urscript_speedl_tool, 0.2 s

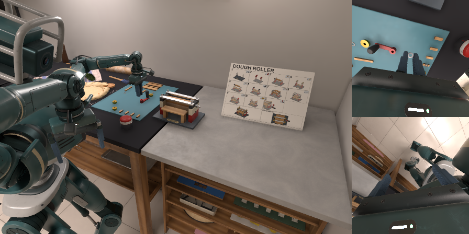R -281 439 522, 0 100 -1, -83 0 -55, 110. L -210 569 1184, 0 100 0, -46 0 -89, 14. Base. Camera 1573, 0 52 85, 100 0 0

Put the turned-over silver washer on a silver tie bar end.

speedl(in_tool([0.000, 0.000, 0.000, 0.00, 0.00, 0.00]), a=5) # right
rq_move(0) # right
speedl(in_tool([0.195, 0.005, -0.121, 0.01, 0.01, 0.03]), a=5) # left
rq_move(230) # left
set_base([0.000, 0.000, 0.00])
